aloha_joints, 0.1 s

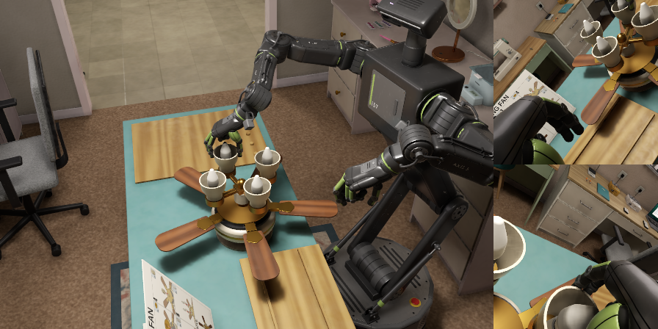R joints 105 18 -103 77 69 -84 90, 602 -105 266, 0 0 -100, 86 -50 1, 69, tips 15 4 125, 24 88 126, 6 89 125, -10 43 56, -22 42 51. L joints 118 77 -92 102 107 -76 -7, 433 346 368, 0 -1 -100, -82 57 0, 48, tips 15 -15 124, 24 -78 125, 6 -79 126, -9 -40 66, -22 -39 60. Torso joints 460. Base. Camera 1033 1063 1220, -31 -71 -63, -91 42 -4
[2.056, 1.343, -1.609, 1.782, 1.864, -1.333, -0.116, 0.51, 0.015, -0.015, 0.124, 0.024, -0.078, 0.125, 0.006, -0.079, 0.126, -0.009, -0.040, 0.066, -0.022, -0.039, 0.060, 1.835, 0.316, -1.804, 1.345, 1.204, -1.474, 1.575, 0.72, 0.015, 0.004, 0.125, 0.024, 0.088, 0.126, 0.006, 0.089, 0.125, -0.010, 0.043, 0.056, -0.022, 0.042, 0.051, 0.460, 0.000, 0.000, 0.000]

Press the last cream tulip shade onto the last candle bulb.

[2.056, 1.342, -1.609, 1.782, 1.864, -1.333, -0.116, 0.51, 0.015, -0.014, 0.124, 0.024, -0.078, 0.125, 0.006, -0.079, 0.126, -0.009, -0.040, 0.066, -0.021, -0.039, 0.059, 1.829, 0.316, -1.806, 1.348, 1.198, -1.471, 1.581, 0.56, 0.016, 0.040, 0.120, 0.023, 0.069, 0.124, 0.006, 0.071, 0.122, -0.010, 0.042, 0.056, -0.022, 0.042, 0.052, 0.460, 0.000, 0.000, 0.000]
